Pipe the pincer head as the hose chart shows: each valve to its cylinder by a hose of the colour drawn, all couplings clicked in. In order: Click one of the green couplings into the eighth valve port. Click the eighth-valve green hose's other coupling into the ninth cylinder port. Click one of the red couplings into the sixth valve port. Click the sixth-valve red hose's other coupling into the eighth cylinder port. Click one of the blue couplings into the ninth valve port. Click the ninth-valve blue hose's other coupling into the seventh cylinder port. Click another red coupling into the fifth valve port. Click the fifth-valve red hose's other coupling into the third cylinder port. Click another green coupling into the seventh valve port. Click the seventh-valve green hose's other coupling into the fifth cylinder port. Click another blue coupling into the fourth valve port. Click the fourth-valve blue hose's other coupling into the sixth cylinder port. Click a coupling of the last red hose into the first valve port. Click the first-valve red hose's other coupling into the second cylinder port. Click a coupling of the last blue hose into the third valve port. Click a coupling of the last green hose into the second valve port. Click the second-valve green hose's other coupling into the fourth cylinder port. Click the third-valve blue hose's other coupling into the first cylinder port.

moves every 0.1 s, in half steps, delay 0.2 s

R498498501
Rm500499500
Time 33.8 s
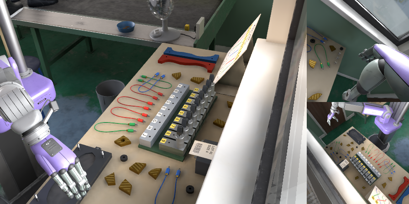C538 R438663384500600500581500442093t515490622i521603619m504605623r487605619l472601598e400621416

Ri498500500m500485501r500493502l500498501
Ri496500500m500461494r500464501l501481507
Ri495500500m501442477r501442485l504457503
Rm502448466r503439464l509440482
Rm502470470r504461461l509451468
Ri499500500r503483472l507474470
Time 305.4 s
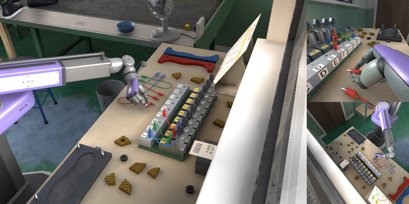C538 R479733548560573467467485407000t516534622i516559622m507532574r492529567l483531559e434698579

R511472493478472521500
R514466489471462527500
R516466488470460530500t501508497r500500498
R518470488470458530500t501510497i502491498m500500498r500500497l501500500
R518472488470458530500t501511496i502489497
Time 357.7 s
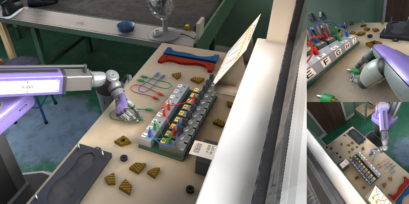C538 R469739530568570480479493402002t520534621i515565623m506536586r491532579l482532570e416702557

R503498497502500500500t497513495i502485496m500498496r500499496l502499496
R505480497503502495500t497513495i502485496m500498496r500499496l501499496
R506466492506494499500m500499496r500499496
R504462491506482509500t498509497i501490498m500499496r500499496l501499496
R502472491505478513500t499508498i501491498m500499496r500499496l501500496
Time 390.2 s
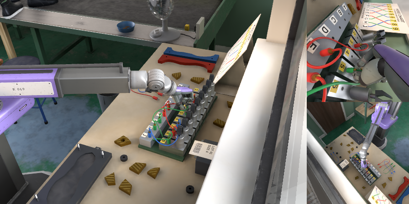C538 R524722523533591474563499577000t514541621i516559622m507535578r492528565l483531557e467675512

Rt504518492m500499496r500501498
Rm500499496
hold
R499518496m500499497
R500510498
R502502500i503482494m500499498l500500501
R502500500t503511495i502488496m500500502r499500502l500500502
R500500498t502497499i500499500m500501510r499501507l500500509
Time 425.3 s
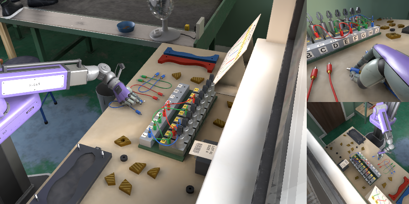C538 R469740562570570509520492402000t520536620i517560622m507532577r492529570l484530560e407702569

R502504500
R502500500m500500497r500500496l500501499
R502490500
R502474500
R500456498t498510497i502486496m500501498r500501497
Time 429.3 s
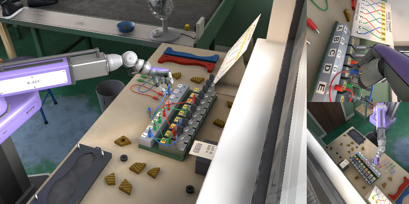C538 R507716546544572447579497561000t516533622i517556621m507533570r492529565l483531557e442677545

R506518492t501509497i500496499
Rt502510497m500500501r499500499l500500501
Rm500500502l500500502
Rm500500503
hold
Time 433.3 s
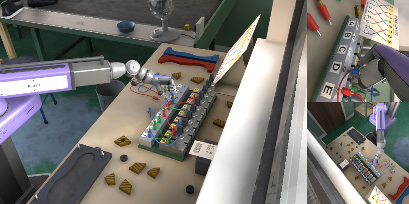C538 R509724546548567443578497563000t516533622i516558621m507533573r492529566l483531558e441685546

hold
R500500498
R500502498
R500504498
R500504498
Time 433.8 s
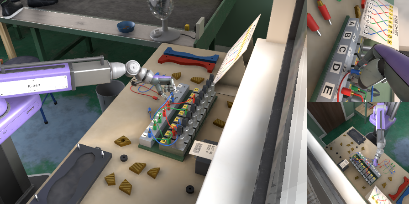C538 R509724546548567443578497563000t515533622i516558621m507533573r492529566l483531558e441685546

Rt502510497i501492498l500500501
Rt503512496i502490497m500500499r500500498
Rt503513496i502489497m500500498l501500500
Rt503515495i502487496
Rt503516494i502485495m500500498r500500498
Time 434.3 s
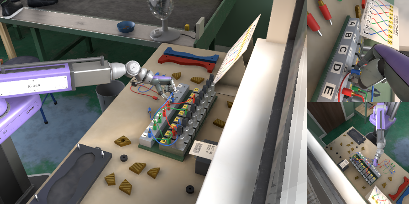C538 R509724546548567443578497563000t515534622i517558621m507533572r492529565l483530558e441685546

Rt504518493i503484494
R499502496t504520492i503482493l500501500
R497504497
R497506497i503481493
R499506496l501500500
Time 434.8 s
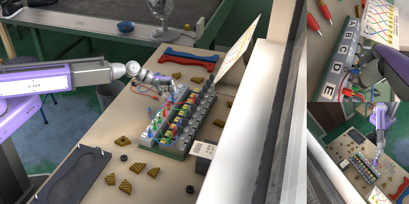C538 R509724545548567443578497563000t515535622i516557621m507533570r492529564l483531557e441685546

R501506496
R499508494
hold
hold
Rt507517493
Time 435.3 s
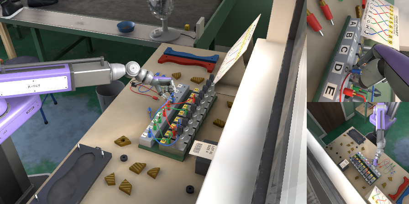C538 R509725546548567444578497563000t513537621i519558622m507533570r492529564l483531556e441686546

hold
hold
R501504494500500500500
R502504491t508517493
R502506491
R502504491i501479492
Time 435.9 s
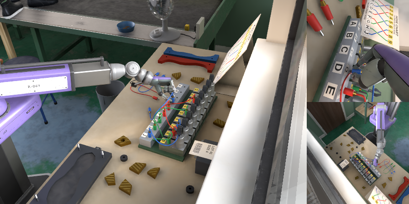C538 R509725545549567444578497563000t514536621i519558622m507533570r492529564l483531556e441686545

R501504494
R501504494t507518492i502481493
hold
hold
hold
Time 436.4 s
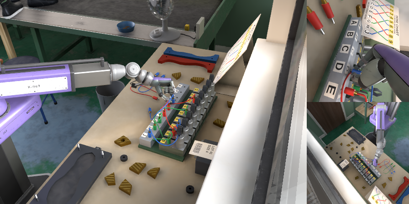C538 R509725545549567444577497563000t517536621i519558622m507533570r492529564l483531556e441686545

Rt504517493i499480492
hold
R499504496i497479491
R500502498t500518493i493488495
R502496500t500513495i495493497m500500502r499500500l500500502
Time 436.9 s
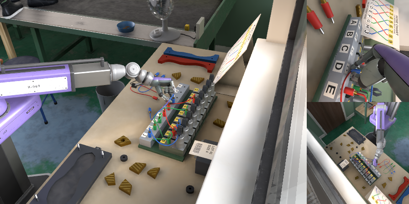C538 R509726545548567444578497563000t518539620i525548619m507533570r492529564l483531556e441687545

R503490497502500500500t500503499i497502501m500501508r499501504l500501505
R505488495505498503500t500494501i496512503m500502513r499501507l500500509
R504484493508498506500t500491502i496516504m499504510r500502512l500501511
R506478490513498513500t500491501i496518503m499503508l500501509
R504478489524498523500t500493501i497512501m500502505
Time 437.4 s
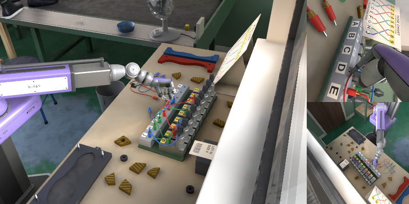C538 R509726545547569445577498563000t515537621i519554621m507534580r492530570l482531562e442685544

R502474491531498528500t500498500i498503500
R502474491531496528500t500503500m500500502l500501502
R503478493526496523500t500505500i501495499
R501484496518498514500i500497500
R498492499508500508500t500505500i500499500l500500501
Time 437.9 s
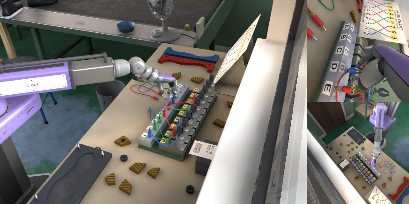C538 R509721544532587463576500565006t515531622i515566623m506536586r492531578l482532570e450674535

R497496497503500503500
Rt500504500i500498500
Rt500504500i501496499
Rt500504500i501495499
Rt500504500
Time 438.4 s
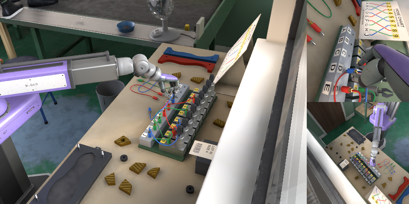C538 R509720544528591468576500565000t515537622i516564622m506536587r492531578l482532571e452672533

Rt500503499i499503501
Rt501507497i500499500m500499497r500499497l501500498
R500498500m500498496r500499496l501499496
Rt501507497i501495499m500498496r500499496
Rt500507498i501495499m500498496r500499496l501499497
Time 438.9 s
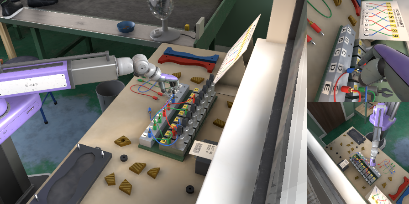C538 R509720544528591468576500565000t516541621i516562622m506536585r492531576l482532569e452672533

Rt500506498m500498496r500499496l501500498
Rm501498496l501500498
Rm501498496
hold
R498500499
R497500497m500499497
hold
R500500498
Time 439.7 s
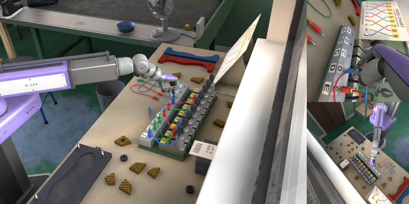C538 R509720544528590468576500565000t516542621i516561622m507535582r492529572l483531564e452672533

hold
hold
R498506499
R496512499
R495516497
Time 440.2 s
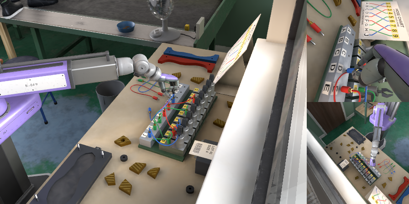C538 R509720544528590468576500565000t516542621i516561622m506535581r492529572l483531564e452673533

R495518497
R497522495
R499524494
R501522494t503504499i501493498
R501516494
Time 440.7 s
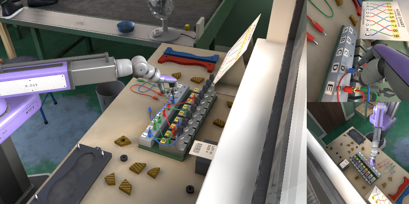C538 R508723544528590468576500565000t514541621i516564622m506535581r492529572l483531564e451675533

Rt501508498i501491498m500499498r499500498l501500500
Rt501509497i501489498m500499497r499500497l501500499
R501504496
R501504496t501510496i502486497m500499496r500500497l501500498
Rt501512495i502485496m500499496r500500496l501500498
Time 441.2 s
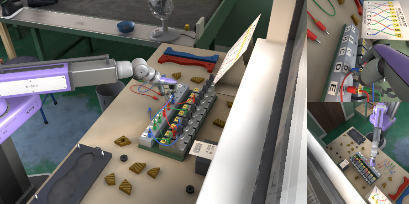C538 R508724544528590468576500565000t516541621i516564622m506534579r492529570l482531563e451676533

Rt501514494i502485496m500499496l501500497
R501502494t501515494i502484496m501499496r500500496
R501500494t500507497i501492498m500500499r500500499l501500500
Rt500499500i500499500m500500502r500500502l500500502
Ri500501500
Rt500499500
Rt500499500i500501500
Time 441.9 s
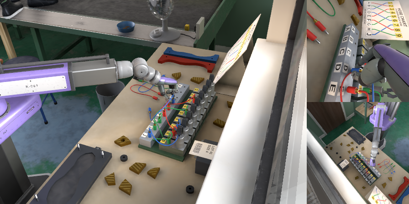C538 R508725544528591468576500565000t516540622i515565623m507533576r492529569l482531561e451676533

Rt500499500
Rt500494500i500504500
Rt499490500i499505500m500501503r500501503l500500504
Ri499505500r499501506l500501506
Ri500501500m500501503r499501507l500501506
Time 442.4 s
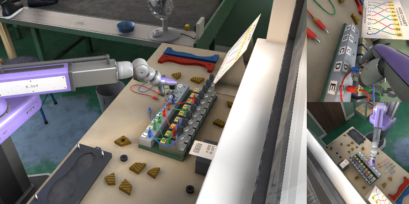C538 R509725543528591468576500565005t515532622i515570623m507534578r492530571l482531563e451676533

Rt500497500i500499500m500501503l500501505
Ri500497500m500501503r500501504
Ri500497500m500501503l500501502
Rm500502504r500501502l501501502
R498496499m499502505r500501502
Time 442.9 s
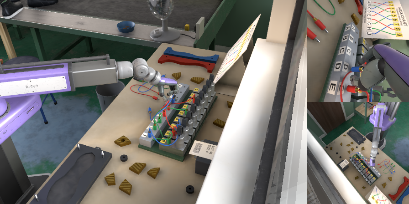C538 R509725543528590468576500565009t515528622i515568623m507535582r491531578l482532569e451676533

R498494499i500499500m499502507
R500490500m499501506r500501500
R502486500i500498500m500501505r500500499
R502482500
R502480500i500499500m501500500r500499499
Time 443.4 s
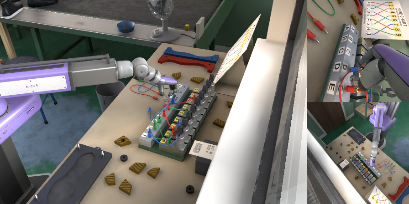C538 R509723543528590468576500565009t515528622i515567623m506537590r491532579l482532570e451675533

R500484500m500499498
R500488498m500499496
hold
Rr500500499
hold
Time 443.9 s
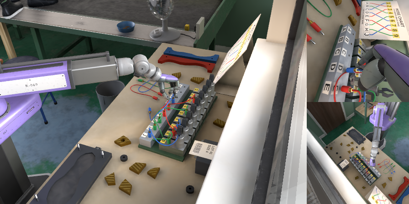C538 R509720543528591468576500565009t515528622i515567623m506537587r491531579l482532570e452672533

hold
hold
R498496500
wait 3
Rt500503500i501496499
R500500498t500504500i501495499
R500502498t500504500i500497499
Rt500504500i500502500
Rt500504500i499504501
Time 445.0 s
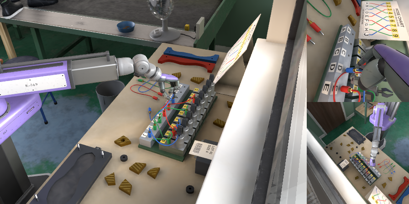C538 R510720543528591468576500565003t515531622i516562622m506536587r491532579l482532570e452673533

Rt500504500
Rt500504500i500507501
Rt500503500i500505500
Rt500503500
Rt500503500
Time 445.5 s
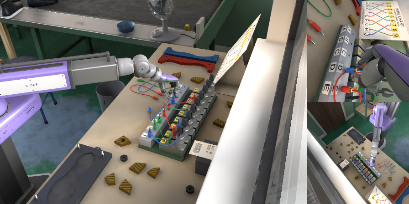C538 R510721543528591468576500565001t515537622i515570623m506536587r491532579l482532570e452673533

Rt500503500i500501500
Rt500503500i500503500
Rt500503500
Rt500500499i500501500
Rt500504498i500494500m500499498r500499498l500500499
Rt500503498i500496500m500498496r500499496l501499497
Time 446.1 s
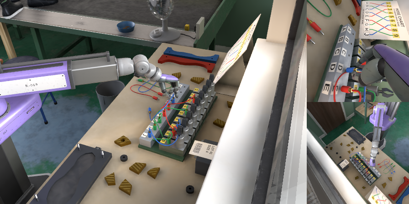C538 R509720543528591468576500565000t516540622i515573623m506537587r491532579l482532570e452673533

Rt500507497i500493499m500498496l501499496
Rt500502500i500499500m500498496r500499496l501499496
Rt500502500m500498496r500499496
Rm501498496r500499496l501500498
Rt500503499i500499500m501498496r500499496
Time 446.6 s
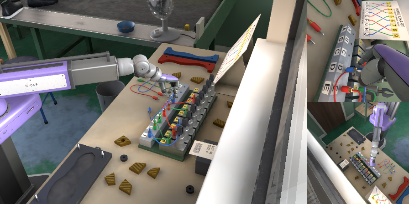C538 R509720543528590468576500565000t516541621i516568623m506535583r492530573l483531565e452673533

Rm501499496r500500497
Rt500504499m500499496r500500497
hold
Ri500499500
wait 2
Rt500504499i500498500
Rt500505499
hold
Rt500508498i500496499r500500499l500500501
hold
Rt500509497i501495499
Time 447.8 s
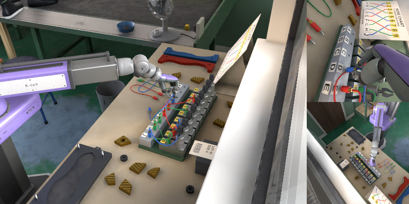C538 R509720543528590468576500565000t516543622i516564622m506535580r492530571l483531563e452673533

Rt500510496i501495499r500500498
Rt501511496i501494499m500498497l501500500
Rt501512495i501492498r500500497l501500499
Rt501513495i501491498m500499496r500500496l501500498
R498500499t501514494i501490498
R498506499t501515494i502489498m501499496r500500496l501500498
R497512497t501516493i502487497m501499496r500500496
R497516497t502518492i503484496r499500496l501500498
R499520494
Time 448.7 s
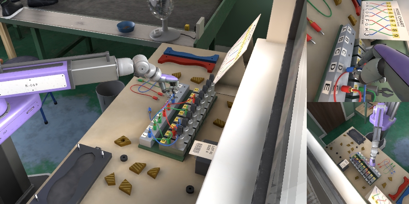C538 R509721543528590468576500565000t515544621i516563622m506535578r492530568l483531560e452673533

R499522494t503517493i502485496m500499496r499500497l500500499
R499524494t502511496i501492498m500499497
R499526494t502508498i501494499m500498499r500500501l501500503
Rm501498500r500500503l501500505
R501526496
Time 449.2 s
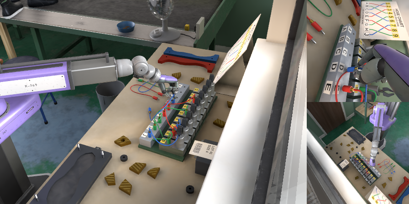C538 R509721543529590468576499565000t513546621i515565623m506536577r492529565l482531558e451674533

Rm501498501r500500502l501501504
hold
hold
R501516496r499500500
R501508498
R503506497
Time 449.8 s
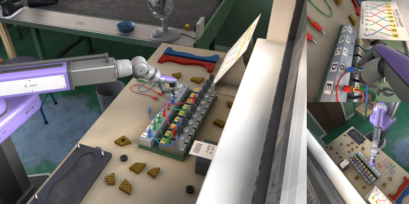C538 R509722543529590468576498565000t513546621i515565623m506536578r492530570l483531563e451674533

R501508498
hold
hold
R499512496
R497516497
R497520497
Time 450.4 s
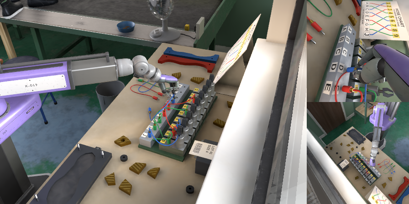C538 R509721543528590468576499565000t514544622i516564622m506535579r492530571l483531563e452674533

R497522495
R499522494
R499524494
R499526494
R498526492
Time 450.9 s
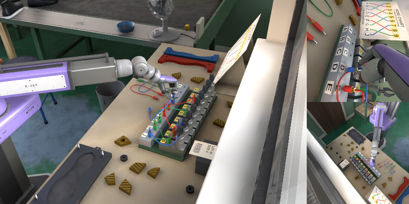C538 R509722543529590468576499565000t513545622i515564623m506535578r492530571l483531563e451675533

R500526492
hold
hold
R501512498
R504502499t502506498i501495499
R504500499t500502499i500498500m500499500r500500499l500500501
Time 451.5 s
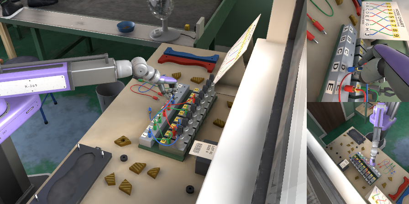C538 R508722543529590468576499565000t514545622i515564623m506535578r492530571l483531563e451675533

R501500498t500501499i500501500m500500499r500500499l499500500
R500498498t499501499i500502500m500501500r499500500l501500500
R500492498t499501499i499503500r500500501l501500500
R498468499501500498500t499500499r500500501
R494442501502500491500t499498499i499504500m500499500r500500499
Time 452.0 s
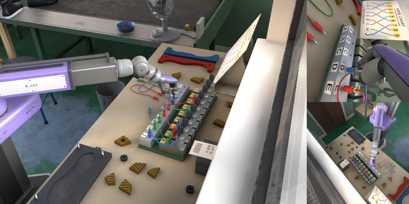C538 R509722543528590468576500565000t514542622i515565623m506536578r491530571l482531563e452674533

R491414504503498487500t500491500i500507500m500500501r500500501l500500502
R491398504503498485500t500486500i500506500m500500502r500501503l500500504
R491384504504498483500t501488501i500503500m500501503l500501506
R491376504504500481500i500499500m500500506r500501503l500502506
R493370504506500482500t501498500i500498500r500501503l500501502
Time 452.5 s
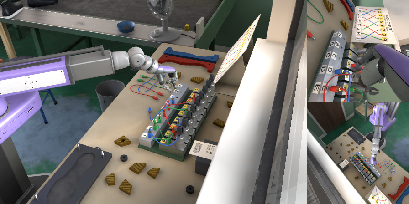C538 R508701545537588470575491566009t514530622i515572623m506536580r491530574l482531566e446659532

R497370503509500486500i500497500m500500504l500501502
R502370500516502498500i500497500l500501502
R507372494526504513500i500497500m500500502r500500501
R509398486533506525500
R508428480539506534500
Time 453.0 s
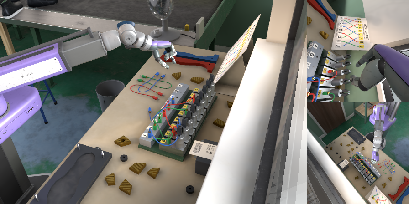C538 R508671546543587478574480564009t515529622i515568623m506536586r492532578l482532570e444635530

R502462473542504538500
R493490469545504537500
R477510464548506532500
R462522462549510526500
R448536461552514519500
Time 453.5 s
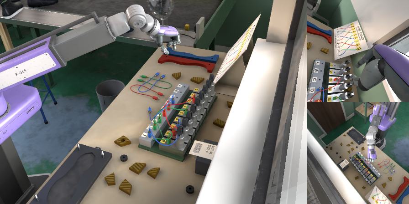C538 R507660541515598509583482553008t515529622i515567623m506536587r492531578l481533570e455624514

R440554461553518514500
R437578465550522511500
R440598471544524512500
R447614477539524516500
R457622483533524517500
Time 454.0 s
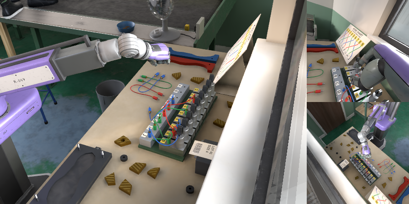C538 R492676533506585552593476528008t515529622i515567623m506536587r492531578l481533570e440647497

R467626489527520518500
R476626493519518518500
R485624495513514520500
R489616498507508521500
R494600499502502518500
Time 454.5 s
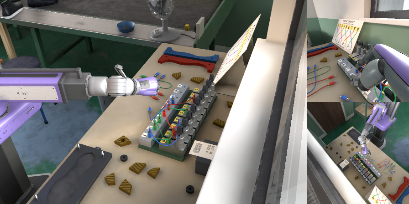C538 R485704532505573568599485508008t515529622i515567623m506536587r492531578l481533570e430676494

R496586501501500514500
R496568501501500512500
R498550500500500510500
R498526499
R498510499
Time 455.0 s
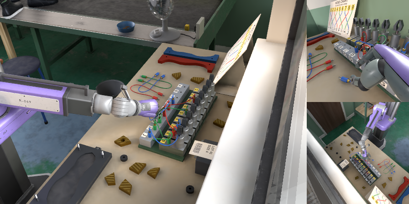C538 R484727532497570571600498506008t515529622i515567623m506536587r492531578l481533570e433691494

hold
Rl499500501
R498504500502500501500l499500502
hold
R498504500
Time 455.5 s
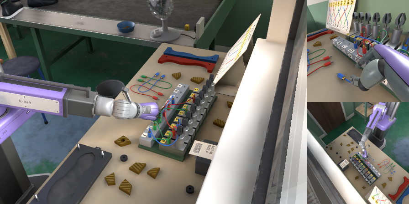C538 R484729532496572569600499506008t515529622i515567623m506536587r492531579l483532570e434691495

R494508510504510501500l498500502
R486518528505526497500
R477526544504538493500
R471532554506544492500
R482524547506536492500l500501500
